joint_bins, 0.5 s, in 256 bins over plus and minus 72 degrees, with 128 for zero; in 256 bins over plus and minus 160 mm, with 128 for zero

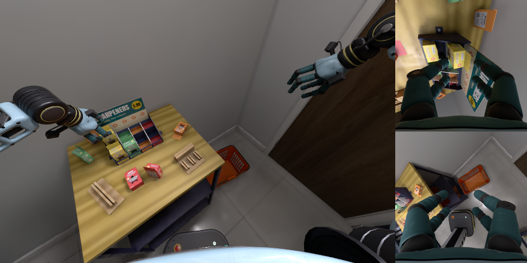R joints 105 78 -86 88 -77 82 -66, 531 -417 290, 39 25 -88, -14 -93 -33, 44, tips 19 -30 131, 19 30 132, -19 30 131, -19 -30 131. L joints 74 76 -72 117 68 -75 -107, 516 328 173, 45 4 -89, 76 51 41, 43, tips 18 30 131, 19 -30 131, -19 -30 131, -19 30 131. Torso joints 729. Base. Camera 130 -8 575, 64 -7 -77, -10 -99 0

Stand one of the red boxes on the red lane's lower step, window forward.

128 128 128 128 128 128 128 103 128 128 128 128 128 128 128 128 128 128 128 128 131 126 131 126 140 118 139 158 128 138 128 128 118 128 128 119 128 128 138 128 128 128 128 128
